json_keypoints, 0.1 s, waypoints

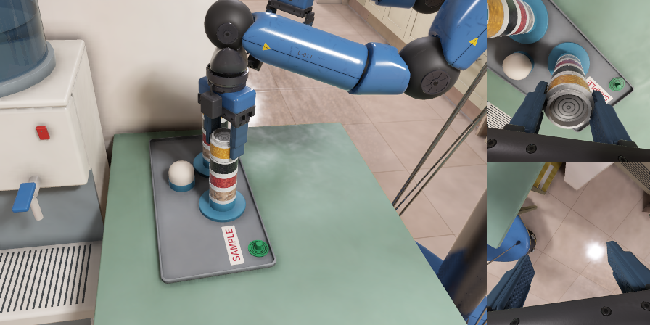R 534 -105 192, 7 5 -100, 97 -24 6, 94. L 511 359 166, 0 0 -100, -92 40 0, 54. Base. Camera 285 931 625, 24 -74 -63, -93 -35 6
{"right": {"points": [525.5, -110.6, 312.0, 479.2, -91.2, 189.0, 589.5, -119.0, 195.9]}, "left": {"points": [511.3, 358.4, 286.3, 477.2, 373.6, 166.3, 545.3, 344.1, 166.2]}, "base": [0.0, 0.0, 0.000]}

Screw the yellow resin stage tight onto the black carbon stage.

{"right": {"points": [525.7, -109.9, 312.6, 479.5, -90.5, 189.6, 589.8, -118.3, 196.5]}, "left": {"points": [510.8, 358.5, 282.4, 495.2, 386.9, 162.4, 527.0, 330.9, 162.3]}, "base": [0.0, -1.0, 0.000]}
